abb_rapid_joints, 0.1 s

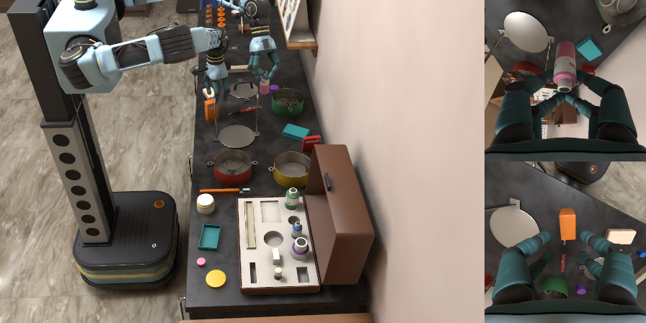R joints 108 8 -117 92 108 -66 -37, 436 16 107, 0 0 -100, -39 92 0, 40, tips 19 -28 131, 19 28 131, -19 28 131, -19 -28 131. L joints 98 14 -100 60 -62 61 55, 606 -28 201, 12 -48 -87, 97 25 0, 25, tips 18 20 130, 19 -21 131, -19 -6 126, -19 6 126. Torso joints 710. Base. Camera 461 -1333 1013, 4 74 -68, 100 -5 0
T_ROB_R: MoveAbsJ [107.8,8.3,-117.3,91.9,108.3,-65.7,-37.3], vmax, fine, tool0;
T_ROB_R: g_MoveTo 39.9;
T_ROB_R: Set_thumb [18.6,-28.0,131.2];
T_ROB_R: Set_index [18.6,28.1,130.8];
T_ROB_R: Set_middle [-18.6,28.1,131.2];
T_ROB_R: Set_ring [-18.6,-28.1,131.0];
T_ROB_L: MoveAbsJ [98.0,13.7,-100.4,59.8,-62.3,61.2,55.0], vmax, fine, tool0;
T_ROB_L: g_MoveTo 25.0;
T_ROB_L: Set_thumb [18.5,20.1,129.9];
T_ROB_L: Set_index [18.6,-21.1,130.6];
T_ROB_L: Set_middle [-18.6,-5.6,126.2];
T_ROB_L: Set_ring [-18.6,6.0,126.3];
Set_torso [710.0];
Set_base [0.0,0.0,0.0];

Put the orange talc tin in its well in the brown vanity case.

T_ROB_R: MoveAbsJ [106.4,7.2,-117.8,91.3,107.3,-65.1,-38.9], vmax, fine, tool0;
T_ROB_R: g_MoveTo 40.0;
T_ROB_R: Set_index [18.6,28.2,130.7];
T_ROB_R: Set_middle [-18.6,28.0,131.1];
T_ROB_R: Set_ring [-18.6,-28.0,130.9];
T_ROB_L: g_MoveTo 10.6;
T_ROB_L: Set_thumb [18.5,5.1,124.9];
T_ROB_L: Set_index [18.6,2.6,121.3];
T_ROB_L: Set_middle [-18.6,1.1,122.0];
T_ROB_L: Set_ring [-18.6,-0.8,122.1];
Set_base [0.0,-0.3,0.0];
